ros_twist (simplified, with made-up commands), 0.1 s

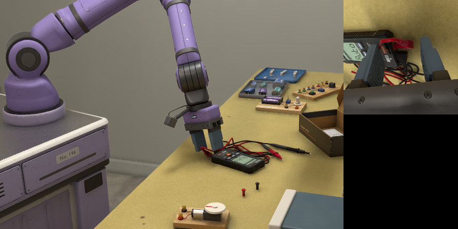R 342 -656 37, -4 -28 -96, 11 95 -28, 51. Camera -818 -1468 613, 74 59 -32, 61 -79 -5

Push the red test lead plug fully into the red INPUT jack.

twist: {linear: {x: -0.001, y: 0.000, z: 0.000}, angular: {x: 0.00, y: 0.00, z: 0.00}}
gripper: {position: 0.051}
